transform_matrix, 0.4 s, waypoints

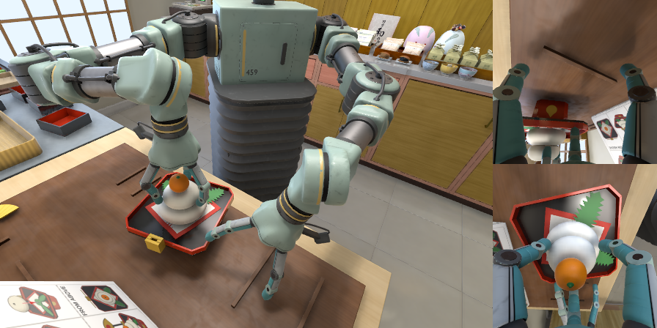R 438 -271 135, 0 1 -100, -29 96 1, 82, tips 0 -49 147, 41 26 147, -44 22 147. L 567 -145 64, -12 -37 -92, 97 16 -19, 142, tips 0 82 147, 71 -41 147, -78 -45 143. Base. Camera 825 -236 515, -75 20 -63, 22 97 5
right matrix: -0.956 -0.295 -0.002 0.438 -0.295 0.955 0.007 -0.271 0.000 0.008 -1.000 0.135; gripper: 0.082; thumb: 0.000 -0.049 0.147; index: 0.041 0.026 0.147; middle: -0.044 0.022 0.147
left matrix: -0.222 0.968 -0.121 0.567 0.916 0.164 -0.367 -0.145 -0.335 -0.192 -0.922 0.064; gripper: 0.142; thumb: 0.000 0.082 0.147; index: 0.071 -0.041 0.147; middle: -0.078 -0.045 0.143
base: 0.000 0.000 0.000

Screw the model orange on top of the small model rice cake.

right matrix: -0.956 -0.295 -0.002 0.441 -0.295 0.955 0.008 -0.271 0.000 0.008 -1.000 0.135; index: 0.042 0.025 0.147; middle: -0.042 0.024 0.146
left matrix: -0.220 0.968 -0.117 0.567 0.921 0.167 -0.353 -0.144 -0.322 -0.186 -0.928 0.061; gripper: 0.134; middle: -0.060 -0.035 0.151
